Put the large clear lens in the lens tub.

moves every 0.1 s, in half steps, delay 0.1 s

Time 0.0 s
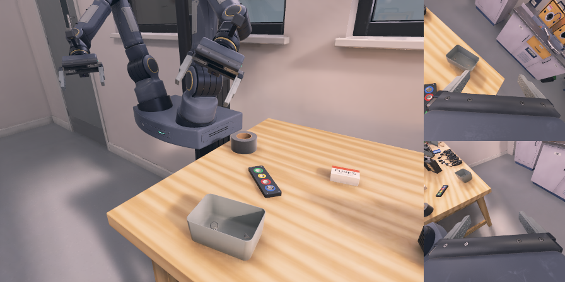C525 R390550469529555422406502466110e394474576 L491540399460559429410458516110e495471507

hold
L506504502
L513512505500498496500
L529528509501496492500
R501498503 L546546513501496487495
L562562517501494485500
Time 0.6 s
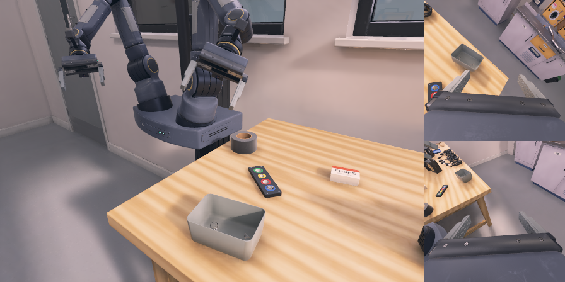C525 R390550469529555422406502466110e394474576 L495544400464560429409462514110e495471507

L570574518500492483479
L571578516501492481500
L573582517502492479466
L572584514502492479500
L568586513502492479489
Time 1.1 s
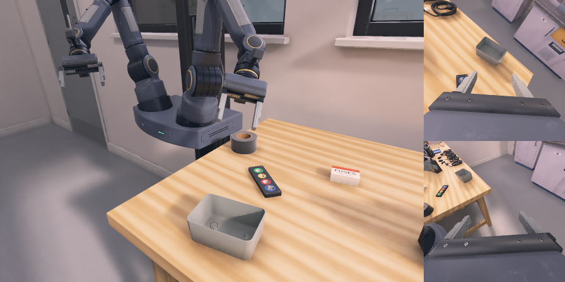C525 R390550469529555422406502466110e394474576 L514564404479565427403477508072e501470498

L565586510502492479500
L561586508502492479500
L555580506501492481500
L548572503500494483500
L536554501499494487500
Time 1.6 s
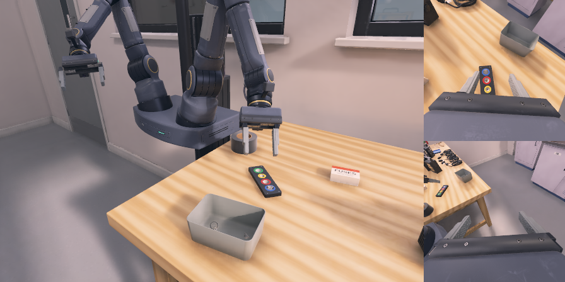C525 R390550469529555422406502466110e394474576 L529586406495568427400494501066e510474473

L523532500499496491500
L510516502
L504506501499500497500
L502502501
hold
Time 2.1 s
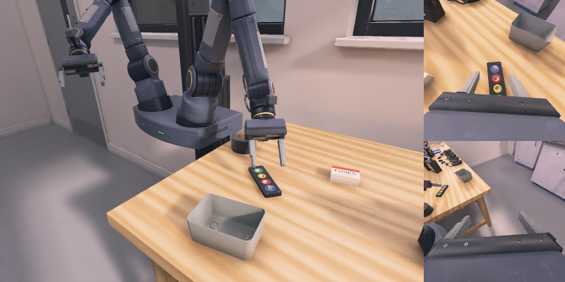C525 R390550469529555422406502466110e394474576 L534593406501568426400500499066e514479460

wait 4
L499498502
L499496504
hold
L499498502
hold
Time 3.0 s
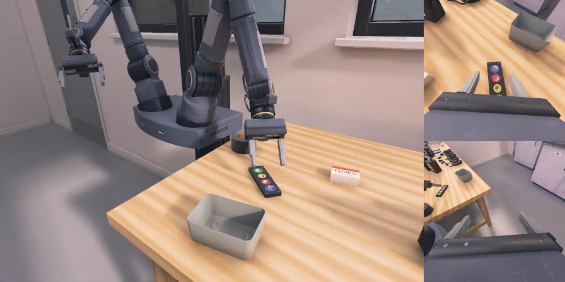C525 R390550469529555422406502466110e394474576 L534593406501568426400500499066e514479461

L500500500500500500464
L500502494
L500506483
L499514468
L499522452
L498526454
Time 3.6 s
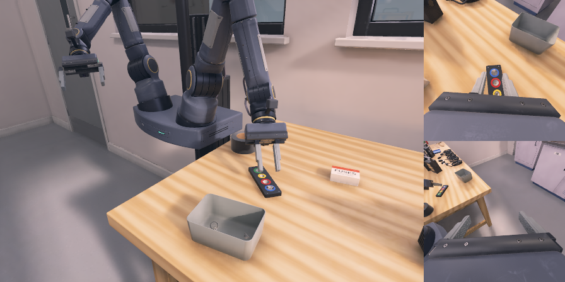C525 R390550469529555422406502466110e394474576 L534596400501568427400500499030e514480457

L499526468e511524466
L500520483e511518476
L502512494
L500502500
hold
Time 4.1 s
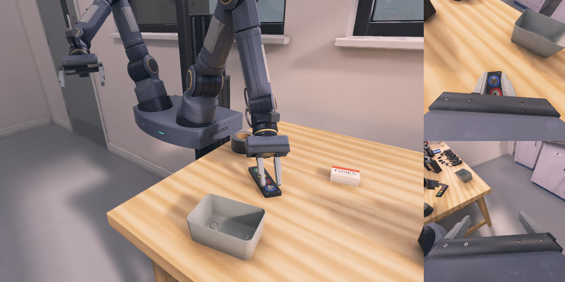C525 R390550469529555422406502466110e394474576 L534601394501568427400500499030e516486449

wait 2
L499502502
L500506500
L500506500
L502504501
hold
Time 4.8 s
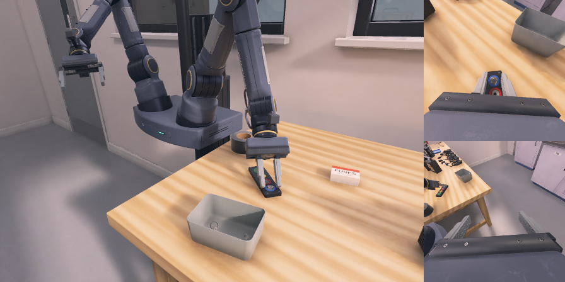C525 R390550469529555422406502466110e394474576 L533602394501568427400500499030e517487448

hold
L499500502500500500484
hold
hold
hold
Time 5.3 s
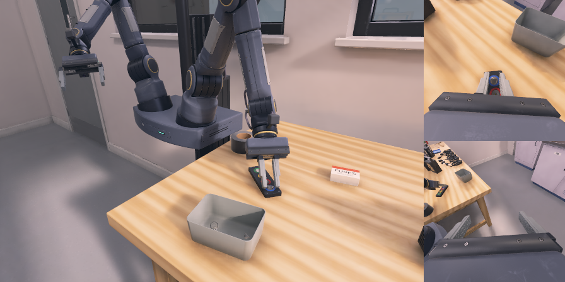C525 R390550469529555422406502466110e394474576 L533602394501568426400500499019e517487447

L499500502
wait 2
L499490502
L499478502502500501500
L494458498504496500500
L488444491508494501500
L471436476512490502500
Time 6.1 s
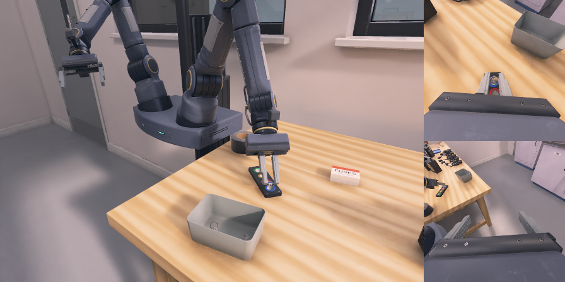C525 R390550469529555422406502466110e394474576 L533598393502569428400500498019e515483453

L455436461516488502500
L447452454518486503500
L445466453518486503500
L440478449518486503500
L433482445518486503500
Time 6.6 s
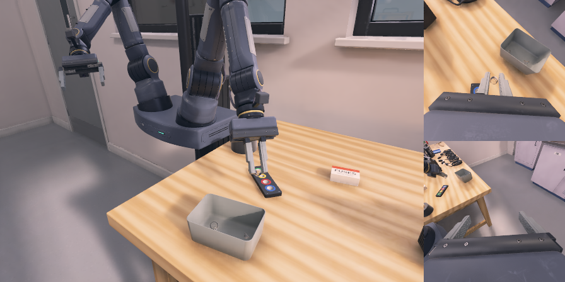C525 R390550469529555422406502466110e394474576 L522585384507579439401499487019e511476466

L428488441518486503500e480512452
L433494445516486502500
L441498454513490501500
L460498470508494501500
L475498482
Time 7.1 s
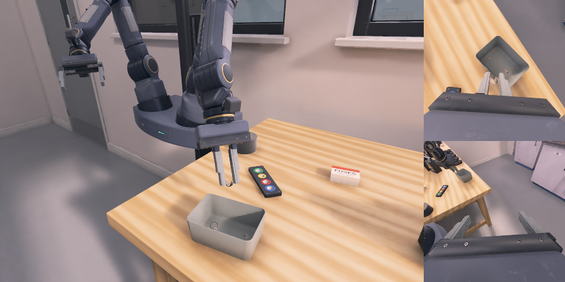C525 R390550469529555422406502466110e394473576 L504582369513587453403500474019e506479455

L488498491
L495498496500500500500
hold
hold
hold
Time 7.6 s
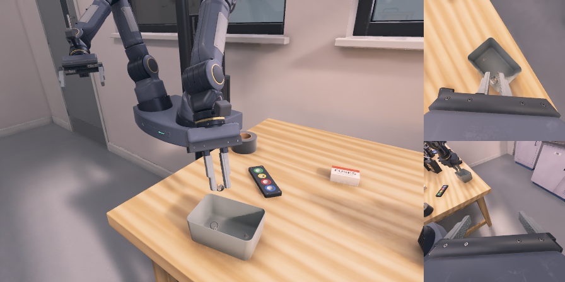C525 R390550469529555422406502466110e394474576 L501582366513588455404500473019e504480452

hold
hold
hold
L503498503
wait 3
L502506494
L505516482
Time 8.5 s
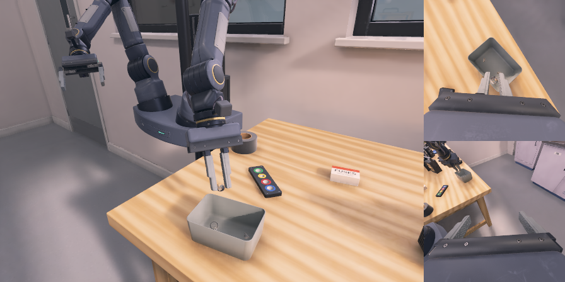C525 R390550469529555422406502466110e394473576 L501582366513588454404500473019e504480452

L508536467
L512554457
L510564461
L510564469
L506548485
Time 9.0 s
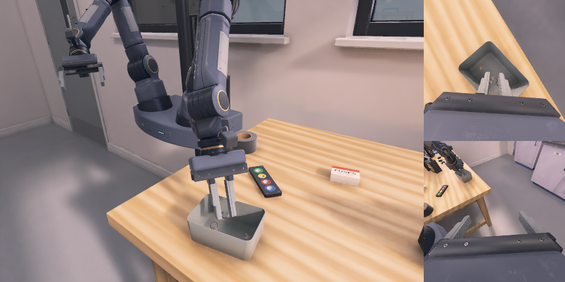C525 R390550469529555422406502466110e394474576 L503595356513588455404500473019e502488440

L502534494
L500520500
L499510502
hold
hold
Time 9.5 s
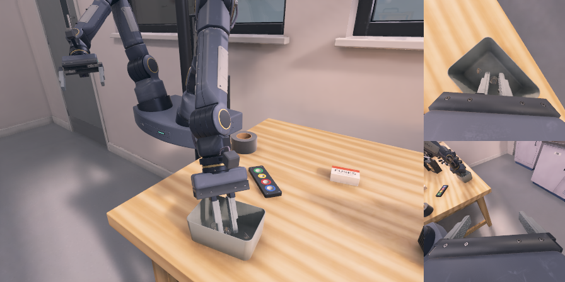C525 R390550469529555422406502466110e394474576 L503603355513588454404500473019e500493434

L501498503500498500510
L501498503500498500507
hold
hold
hold
hold
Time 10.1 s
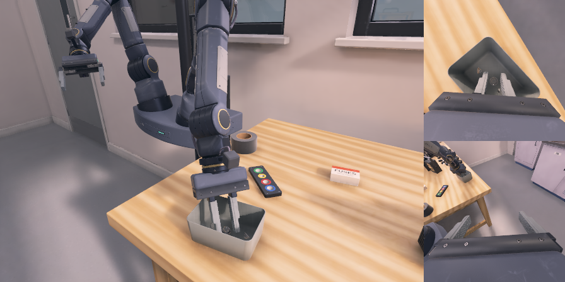C525 R390550469529555422406502466110e394474576 L504603355513588455404500473026e500493434

L499496502
L499484502
L498468506
L499442513
L497420520496500499500
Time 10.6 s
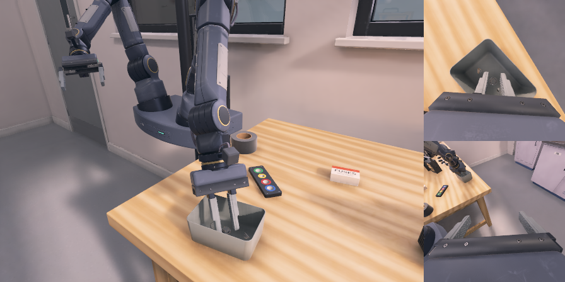C525 R390550469529555422406502466110e394474576 L503600355513588455404500473026e501491436

L492404531488500498500
L489400541482502495516
L487410546481500495500
L487428544482500495524
L492454533489500496500
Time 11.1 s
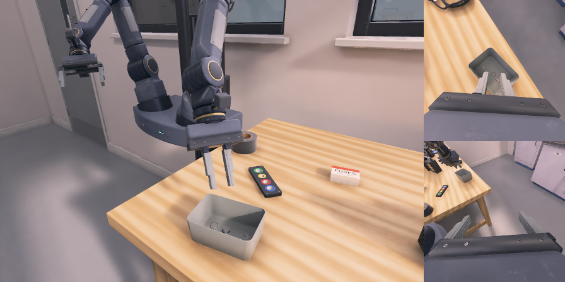C525 R390550469529555422406502466110e394473576 L501577363515582445404500473033e504479455

L496472522494500498500
L498486512
hold
hold
hold
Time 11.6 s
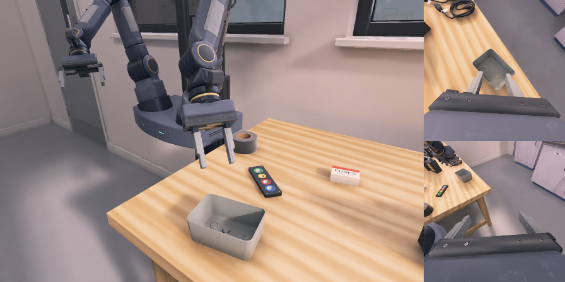C525 R390550469529555422406502466110e394474576 L500569368516579440404500473050e506476463

hold
hold
hold
hold
hold
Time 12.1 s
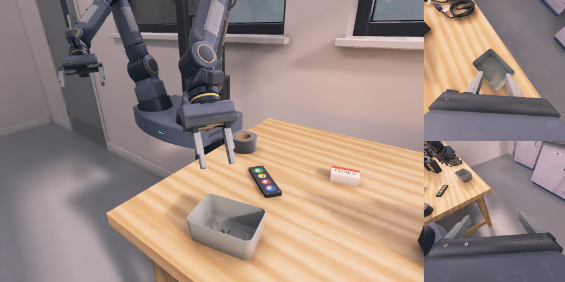C525 R390550469529555422406502466110e394474576 L500570368516579441404500473050e506476463

hold
hold
hold
hold
hold
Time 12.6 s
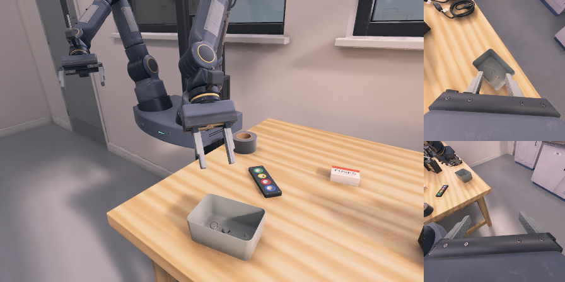C525 R390550469529555422406502466110e394474576 L500570368516579441404500473050e506476463

done
